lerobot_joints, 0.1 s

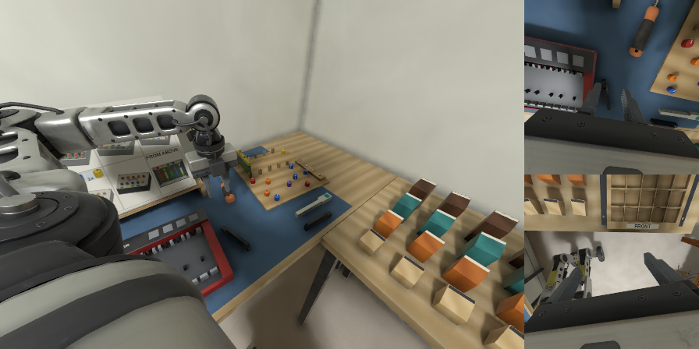R joints 33 102 -12 119 -70 103 -153, 294 -406 248, 0 0 -100, 0 -100 0, 110. L joints 73 93 -69 127 -87 92 104, 305 377 133, 0 0 -100, 94 -34 0, 37. Torso joints 391. Base. Head 40 37. Camera 108 56 458, 61 51 -61, 64 -77 0
{"right_j1.pos": 32.8, "right_j2.pos": 101.8, "right_j3.pos": -11.9, "right_j4.pos": 118.9, "right_j5.pos": -70.5, "right_j6.pos": 103.4, "right_j7.pos": -153.3, "right_grip.pos": 100, "left_j1.pos": 72.8, "left_j2.pos": 93.3, "left_j3.pos": -69.5, "left_j4.pos": 126.7, "left_j5.pos": -87.1, "left_j6.pos": 92.1, "left_j7.pos": 103.9, "left_grip.pos": 34, "t1.pos": 391.3, "forward.pos": 0.0, "left.pos": 0.0, "turn_left.pos": 0.0, "pan.pos": 40.0, "tilt.pos": 37.3}

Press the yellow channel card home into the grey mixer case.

{"right_j1.pos": 32.6, "right_j2.pos": 101.7, "right_j3.pos": -11.4, "right_j4.pos": 119.2, "right_j5.pos": -70.5, "right_j6.pos": 103.5, "right_j7.pos": -152.9, "right_grip.pos": 100, "left_j1.pos": 72.7, "left_j2.pos": 94.0, "left_j3.pos": -69.6, "left_j4.pos": 127.0, "left_j5.pos": -87.0, "left_j6.pos": 91.6, "left_j7.pos": 103.5, "left_grip.pos": 34, "t1.pos": 391.3, "forward.pos": 7.2, "left.pos": -0.3, "turn_left.pos": -0.9, "pan.pos": 40.0, "tilt.pos": 37.2}
